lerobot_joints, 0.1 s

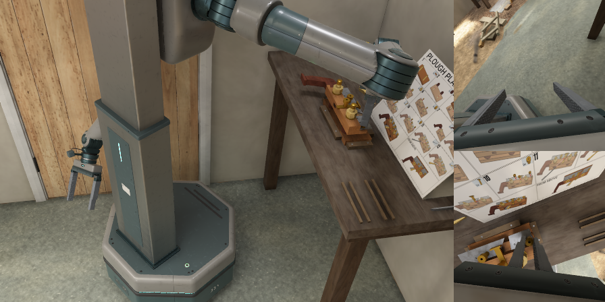R joints 65 81 -87 113 -102 72 98, 442 -510 898, 0 0 -100, -90 -43 0, 20. L joints -5 -6 127 37 127 42 100, -256 251 392, -56 -31 -77, -17 95 -26, 128. Torso joints 794. Base. Camera -753 -1030 1845, 53 51 -67, 71 -70 3
{"right_j1.pos": 65.1, "right_j2.pos": 81.2, "right_j3.pos": -87.1, "right_j4.pos": 113.0, "right_j5.pos": -102.4, "right_j6.pos": 71.6, "right_j7.pos": 98.2, "right_grip.pos": 16, "left_j1.pos": -4.5, "left_j2.pos": -5.7, "left_j3.pos": 127.5, "left_j4.pos": 36.5, "left_j5.pos": 127.3, "left_j6.pos": 41.8, "left_j7.pos": 100.5, "left_grip.pos": 100, "t1.pos": 794.4, "forward.pos": 0.0, "left.pos": 0.0, "turn_left.pos": 0.0}

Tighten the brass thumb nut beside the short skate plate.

{"right_j1.pos": 64.7, "right_j2.pos": 81.2, "right_j3.pos": -86.6, "right_j4.pos": 112.9, "right_j5.pos": -102.4, "right_j6.pos": 71.7, "right_j7.pos": 106.3, "right_grip.pos": 0, "left_j1.pos": -4.5, "left_j2.pos": -5.7, "left_j3.pos": 127.5, "left_j4.pos": 36.5, "left_j5.pos": 127.3, "left_j6.pos": 41.8, "left_j7.pos": 100.5, "left_grip.pos": 100, "t1.pos": 794.4, "forward.pos": -0.1, "left.pos": -0.1, "turn_left.pos": 0.0}
